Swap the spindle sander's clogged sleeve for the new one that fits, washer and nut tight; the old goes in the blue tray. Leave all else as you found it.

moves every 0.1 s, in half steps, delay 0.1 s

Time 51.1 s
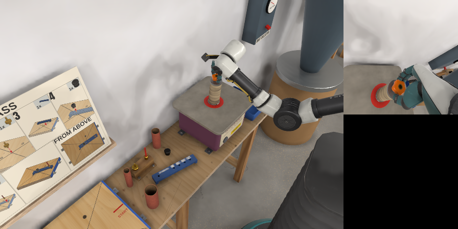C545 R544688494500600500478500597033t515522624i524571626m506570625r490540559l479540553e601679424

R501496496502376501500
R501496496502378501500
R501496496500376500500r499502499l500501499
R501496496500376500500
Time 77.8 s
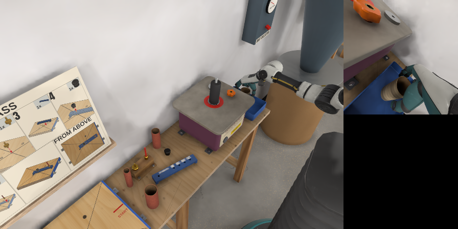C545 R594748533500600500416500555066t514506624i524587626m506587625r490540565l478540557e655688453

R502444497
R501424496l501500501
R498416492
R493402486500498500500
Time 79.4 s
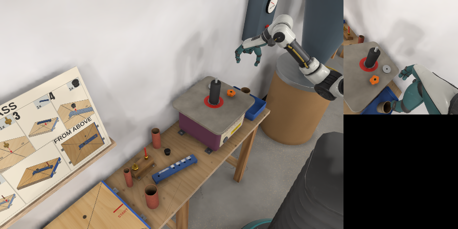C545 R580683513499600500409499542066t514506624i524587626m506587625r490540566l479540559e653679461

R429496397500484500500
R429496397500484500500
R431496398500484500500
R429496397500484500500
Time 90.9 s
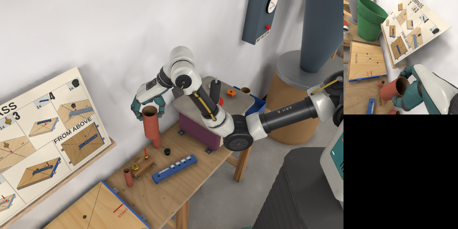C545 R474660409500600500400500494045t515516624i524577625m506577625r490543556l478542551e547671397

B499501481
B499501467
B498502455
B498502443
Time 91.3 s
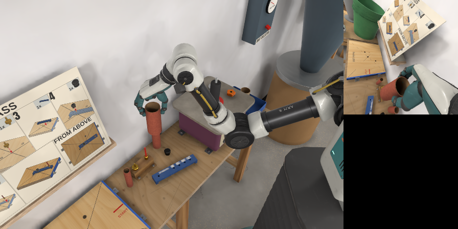C545 R478660416500600500400500499045t517516624i524577625m506576625r490543556l478542551e549671400

B498502435
B498502428
B497503424
B497503421
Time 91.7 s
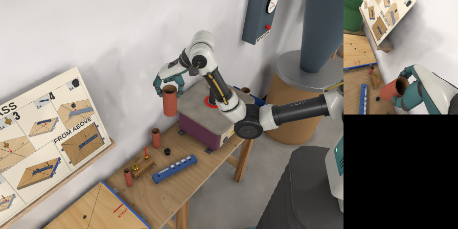C545 R494660440500600500402500518045t517516624i524577625m506576625r490543556l478542551e561671411

Rt500523495 B497503424
B497502426
B498502433
B498502443
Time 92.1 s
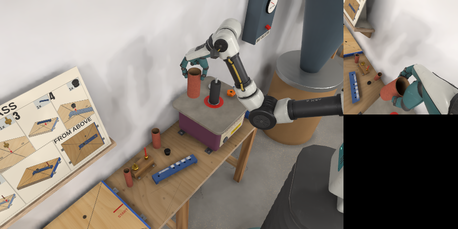C545 R518660464500600500408500539045t516516624i524577625m506576625r490543556l478542551e578671421

B498502454
B499501466
B500501479
hold
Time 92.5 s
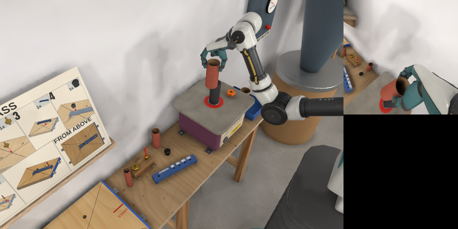C545 R536660476500600500415500552045t516516624i524577625m506576625r490543556l478542551e589671425

hold
hold
hold
R509496518
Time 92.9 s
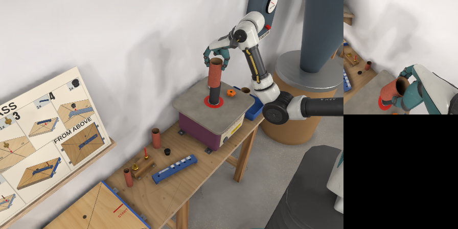C545 R538660477500600500415500553045t516516624i524577625m506576625r490543556l478542551e590671425

R519498544
R526498565500502500500
R527500571
R521504555500502500500
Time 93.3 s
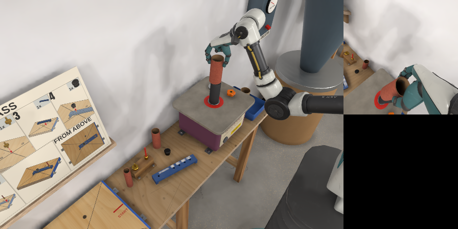C545 R541660484500600500415500553045t516516624i524577625m506576625r490543556l478542551e594670431

R513506531
R507506512
R504502505
R502500501
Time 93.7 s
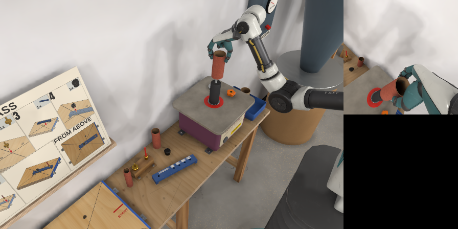C545 R544662493500600500416500554045t516516624i524577625m506576625r490543556l478542551e599668437

R502498501
hold
hold
hold
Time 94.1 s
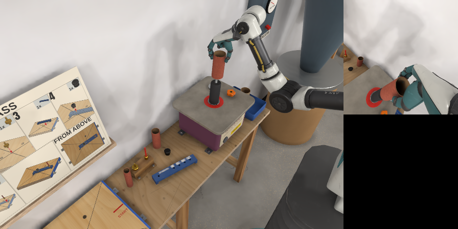C545 R544662494500600500416500554045t516516624i524577625m506576625r490543556l478542551e599669437

hold
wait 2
Rt500523495m501489498
hold
hold
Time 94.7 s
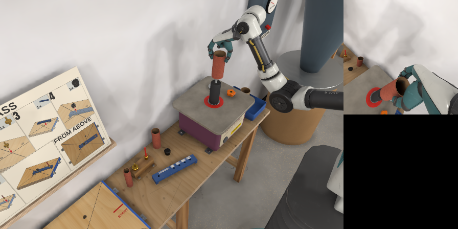C545 R544662494500600500416500554045t515517624i524577625m506577625r490543556l478542551e599669437

R501518496
R499538494
R499546494
R498534496
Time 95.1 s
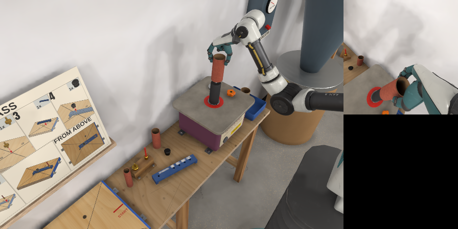C545 R544667494500600500416500554045t514517624i524577625m507577626r490543556l478542551e600671436

R498526496
R498520496
R501510496
hold
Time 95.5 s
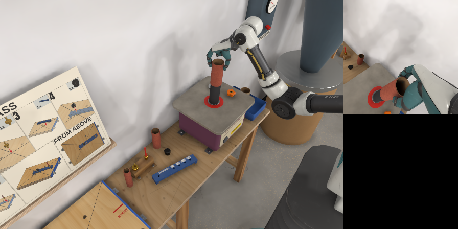C545 R544673494500600500416500554045t514517624i524577625m507577626r490543556l478542551e602675434

Rt503523495m499488497
hold
hold
R501524496
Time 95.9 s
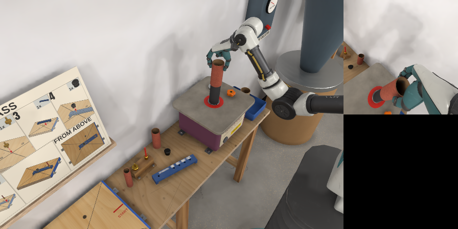C545 R544673494500600500416500554045t515517624i524577625m506577626r490543556l478542551e602675434

R501552496
R501576496
R502578497
R502580497
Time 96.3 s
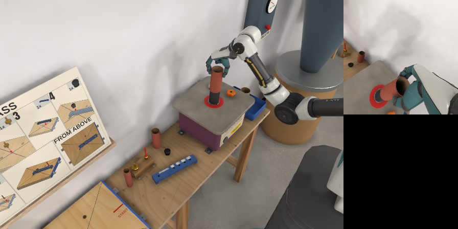C545 R544684494500600500416500554045t515517624i524577625m506577626r490543556l478542551e605679432

R502572497
R501556496
R501536496
R501522496
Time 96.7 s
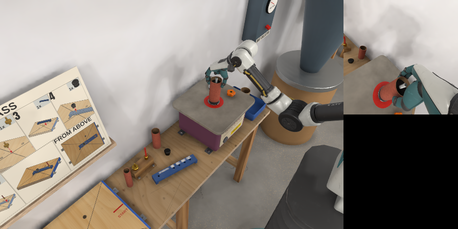C545 R544697494500600500416500554045t516517624i524577625m506577626r490543556l478542551e610686428

R502516497
R502508497
R502502497
hold
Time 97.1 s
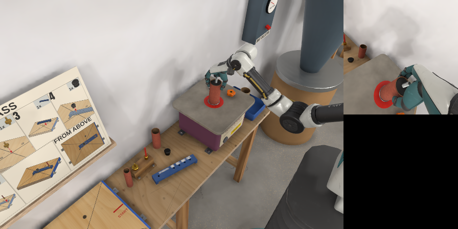C545 R544700494500600500416500554045t516517624i524577625m506577625r490543556l478542551e611687427

hold
Rt501512498i499494499m500494498
Rt499500500i500499500m500499500
Rt500498500i500502500m500502500
Rt500496500i500504500m500504500
Rt500491500i500510500m500510500r500499502l500499501
Rt500491500i500510500m500510500r501496504l501498505
Rt500494500i500505500m500506500r500499505l500499504
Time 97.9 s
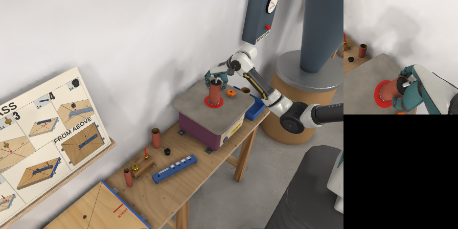C545 R544701494500600500416500554055t515512624i524582625m506582625r490543556l478542551e611687427

Rt500499500m500501500r500499503l501498504
Rr500501505l500499504
Rl501499504
hold
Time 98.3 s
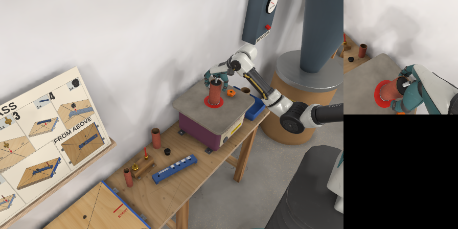C545 R544701494500600500416500554066t515506624i524588625m506588626r490541561l478539556e611687427

Rr500500502
R499482497l500500501
R499458497r500499501
R499436497r500499501
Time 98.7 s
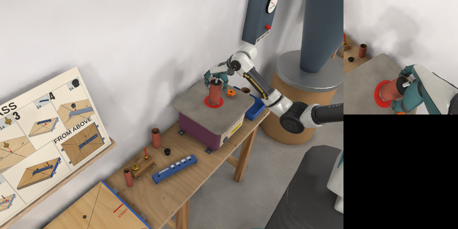C545 R544700494500600500416500554066t515507624i524587625m506588626r490541565l479539559e611687427

R499426497
R502428504
R504436519500498500500
R509454547500494500500
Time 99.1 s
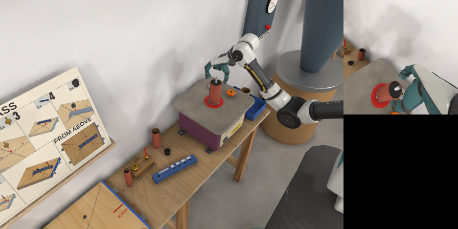C545 R544688494500600500416500554066t515507624i524587625m506588626r490540566l479539560e607682431

R514476577500490500500
R518500596500488500500
R517520600500486500500
R514546584500486500500
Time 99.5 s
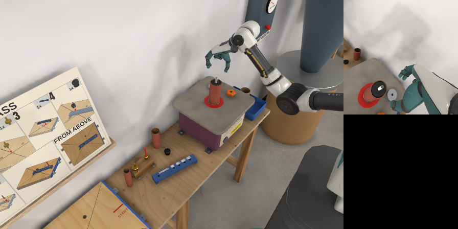C545 R546683507500600499413500549066t515507624i524587625m506588626r490540566l479539560e608672441

R507576550502488501500
R504598519502490501500
R502606501502492501500
R502590497502494501500
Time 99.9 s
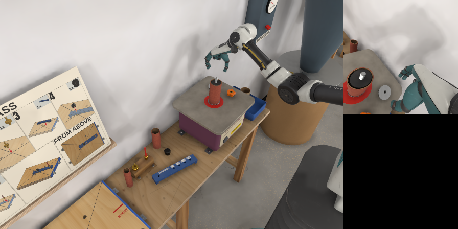C545 R548697520500600499409501542066t515507624i524587625m506588626r490540566l479539560e610667445

R501564496502496501500
R499538497502496501500
R501522496
R501510496
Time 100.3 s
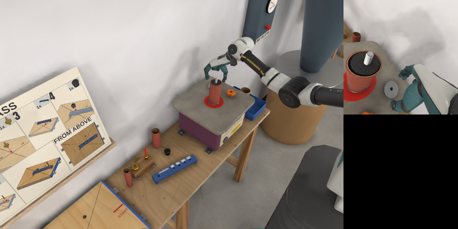C545 R548711520500600499408500538066t515507624i524587625m506588626r490540566l479539560e611670444

R501502496
R501498496
hold
hold
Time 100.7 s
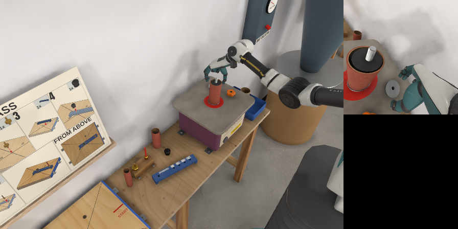C545 R548713520500600499408500538066t515507624i524587625m506588626r490540566l479539560e611670444

R499496497
hold
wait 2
R496516495t500499500
R493536493503500499500
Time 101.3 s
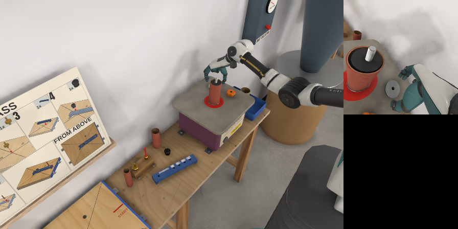C545 R548713520500600499408500538066t515507624i524587625m506588626r490540566l479539560e610670444

R493544493
R496534495
R499516497
hold
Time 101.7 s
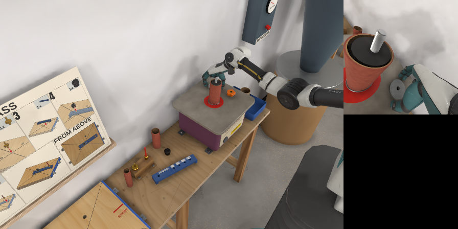C545 R547721519500600500408500538066t515506624i524587625m506588626r490540566l479539560e609670443

hold
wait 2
Rt500506500i500495500m500495500
hold
Ri500495500m500495500
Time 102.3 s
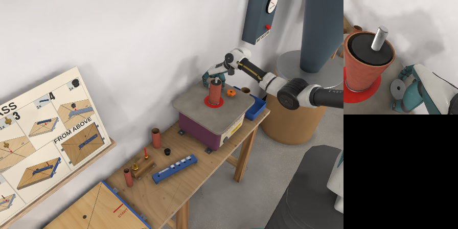C545 R547722519500600500408500538065t515507624i524586625m506587626r490540566l479539560e609670442

Rt500505500i500495500m500495500
Rt500504500i500495500m500495500
Rt500504500i500495500m500495500
Rt500499500i500499500m500495500
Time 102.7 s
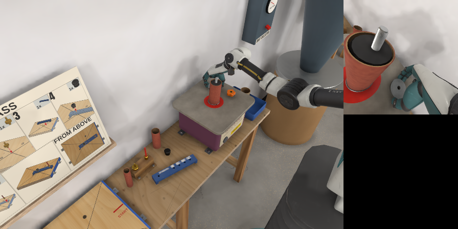C545 R547722519500600500408500538052t515513624i524580625m506580626r490540566l479539560e609671442

Rt500503500i499499500m500498500
Rt500511499i499496500m500496499r500500498l500501498
Rt501518498i499492499m500494498r500500497l501500497
R502484497t501518498i499492499m500493498l501500497
R502460497t501518497i499490498m500490497r500500497l501501497
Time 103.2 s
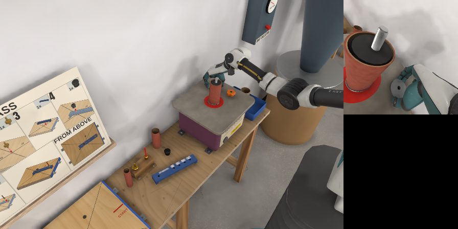C545 R547722519500600500408500538048t515515624i524578625m506578625r490540564l479539557e609671442

R501430498500498500500m500490498r500500497l501500498
R499404497500496500500l500500498
R499386497500494500500i499491499m500491498r500500497l500500498
R501378496500494500500
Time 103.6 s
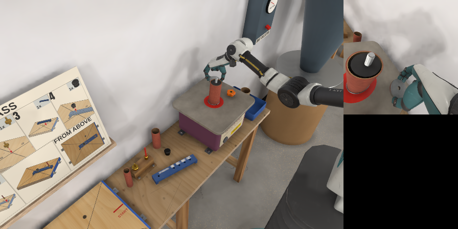C545 R547708520500600501407500537047t515515624i524577625m506577625r490540561l479539555e610669444

R501374488500494500500t501519497r500501497l500501498
R498380477498494499500
R496404449498494499500
R492442415500494500500r499501498l500501499
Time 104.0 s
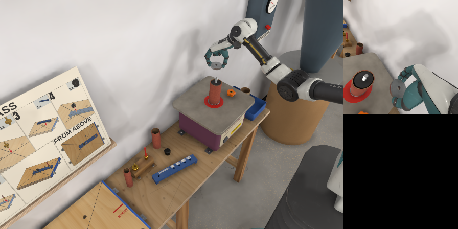C545 R547685517500600500406500533047t515515624i524577625m506578625r491541558l479540552e608664447

R490480392
R490496392498496499500
R491504417r500502499l500501499
R494512448
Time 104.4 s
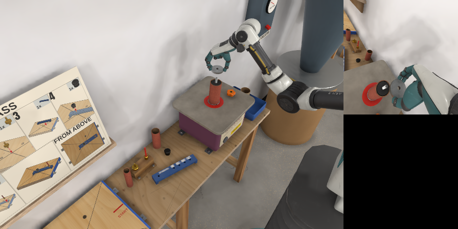C545 R545681499500600501405500530047t515515624i524577625m506578625r490542556l478541551e609673441

R498514474
R499510487500498500500
R498504492
hold
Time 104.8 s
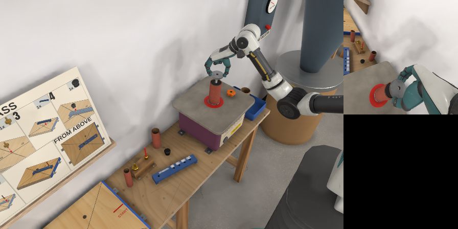C545 R544683494501600500404500529047t515515624i524577625m506578625r490543556l478542551e609677437

R499498494
hold
hold
hold
hold
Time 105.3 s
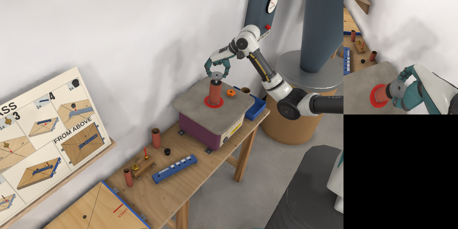C545 R544684494500600500404500529047t515515624i524577625m506578625r490543556l478542551e609678436

hold
R501500496499500502500
R502506494
R502510494
R501508496
R499504497
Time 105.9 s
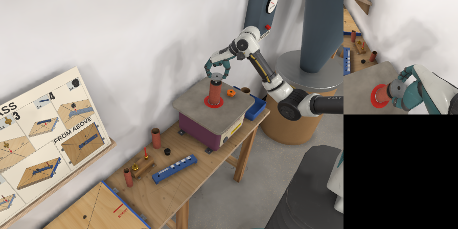C545 R544685493500600500404500529047t515515624i524577625m506578625r490543556l478542551e610679436

hold
hold
hold
R502510497
R502524497
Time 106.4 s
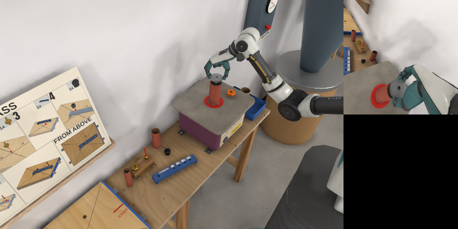C545 R544686493500600500404500529047t515515624i524577625m506578625r490543556l478542551e610679436

R502528497t502519497
R501518496
hold
R501500496
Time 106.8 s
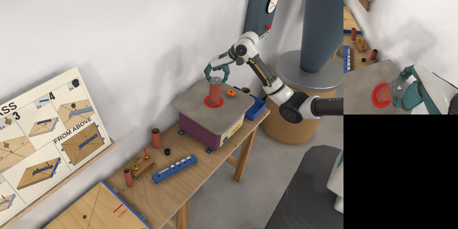C545 R544691493500600500404500529047t515515624i524577625m506578625r490543556l478542551e611681435

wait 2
Rt501509499i500495499m500496499
Rt500499500i500499500m500499500
Rt500498500i500502500m500502500
Rt500496500i500504500m500504500
Rt500492500i500509500m500509500r500499502l500499501
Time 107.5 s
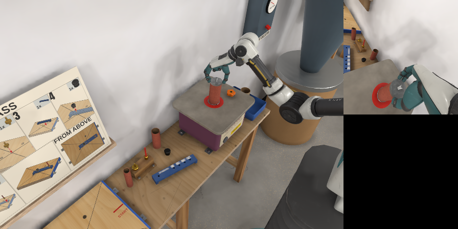C545 R544692493500600500404500529051t515513624i524579625m506580625r490543556l478542551e611681434

Rt500493500r500496503l501497503
Rt500496500m500505500r500499505l501498506
Rm500501500r500499504l501498505
Rr500501505l500500502
